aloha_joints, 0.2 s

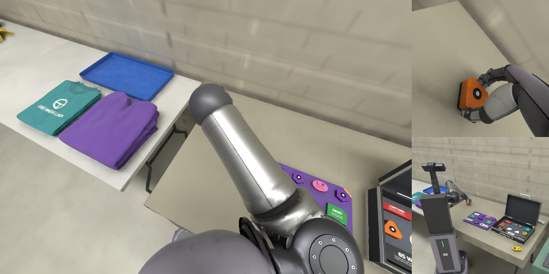R joints 106 -18 -28 86 165 3 -101, 565 -264 26, 0 0 -100, 66 -75 0, 45, tips 13 10 104, 20 68 105, 6 68 105, -8 34 51. Torso joints 743. Base. Head -14 57. Camera 119 -18 662, 52 -13 -84, -25 -97 0
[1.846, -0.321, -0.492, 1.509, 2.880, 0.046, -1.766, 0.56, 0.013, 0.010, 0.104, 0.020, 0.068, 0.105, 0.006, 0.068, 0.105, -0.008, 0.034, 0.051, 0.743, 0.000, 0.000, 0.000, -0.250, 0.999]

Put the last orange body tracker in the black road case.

[1.916, -0.314, -0.466, 1.552, 2.856, 0.059, -1.780, 0.38, 0.014, 0.028, 0.102, 0.019, 0.058, 0.105, 0.005, 0.059, 0.103, -0.008, 0.034, 0.049, 0.743, 0.000, 0.000, 0.000, -0.251, 0.999]
